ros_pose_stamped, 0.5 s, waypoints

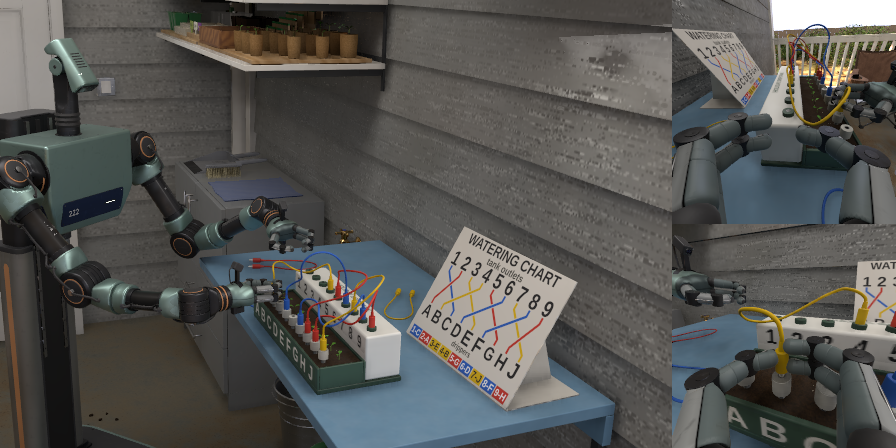R 693 27 112, 39 92 -1, 92 -39 6, 5, tips 0 -14 129, 12 7 130, -12 9 131. L 661 192 155, 80 -56 -20, -58 -81 -9, 23, tips 0 20 129, 12 -20 131, -12 -20 130. Base. Camera 1704 -1625 842, -44 85 -28, 89 46 2
right_pose: {position: {x: 0.6927, y: 0.0274, z: 0.1122}, orientation: {x: -0.579, y: -0.411, z: -0.598, w: 0.372}}
right_gripper: {position: 0.0052}
right_thumb: {thumb_x: 0.0000, thumb_y: -0.0142, thumb_z: 0.1287}
right_index: {index_x: 0.0115, index_y: 0.0072, index_z: 0.1304}
right_middle: {middle_x: -0.0115, middle_y: 0.0090, middle_z: 0.1307}
left_pose: {position: {x: 0.6608, y: 0.1923, z: 0.1547}, orientation: {x: 0.727, y: -0.264, z: 0.612, w: 0.164}}
left_gripper: {position: 0.0228}
left_thumb: {thumb_x: 0.0000, thumb_y: 0.0203, thumb_z: 0.1291}
left_index: {index_x: 0.0115, index_y: -0.0195, index_z: 0.1306}
left_middle: {middle_x: -0.0115, middle_y: -0.0196, middle_z: 0.1305}
base: {forward: 0.0000, left: 0.0000, turn_left: 0.000}

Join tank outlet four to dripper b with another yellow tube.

right_pose: {position: {x: 0.6927, y: 0.0275, z: 0.0912}, orientation: {x: -0.588, y: -0.413, z: -0.588, w: 0.370}}
right_gripper: {position: 0.0000}
right_thumb: {thumb_x: 0.0000, thumb_y: -0.0015, thumb_z: 0.1211}
right_index: {index_x: 0.0115, index_y: -0.0032, index_z: 0.1239}
right_middle: {middle_x: -0.0115, middle_y: -0.0032, middle_z: 0.1236}
left_pose: {position: {x: 0.6617, y: 0.1917, z: 0.1537}, orientation: {x: 0.727, y: -0.264, z: 0.612, w: 0.164}}
left_thumb: {thumb_x: 0.0000, thumb_y: 0.0210, thumb_z: 0.1292}
left_index: {index_x: 0.0115, index_y: -0.0196, index_z: 0.1307}
